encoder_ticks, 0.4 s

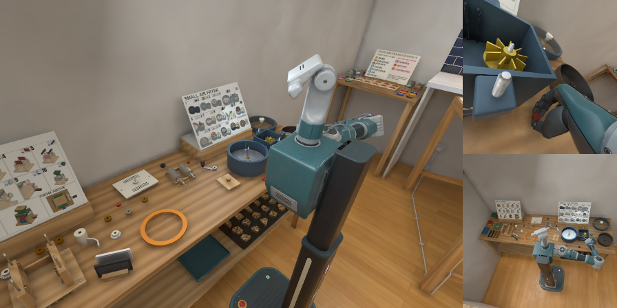R joints 99 104 -125 114 37 -50 75, 379 -508 17, 1 0 -100, 77 -64 0, 10, tips 15 31 125, 24 55 126, 6 56 125, -10 40 64, -21 39 57. Torso joints 683. Base. Camera -238 648 815, 57 -61 -55, -70 -71 5
3176,3227,624,3344,2472,1481,2899,10,15,31,125,24,55,126,6,56,125,-10,40,64,-21,39,57,683,0,0,2048

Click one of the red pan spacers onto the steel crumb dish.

3192,3280,778,3402,2595,1360,2766,0,16,43,121,23,49,123,6,51,123,-10,40,59,-20,40,54,683,0,0,2048
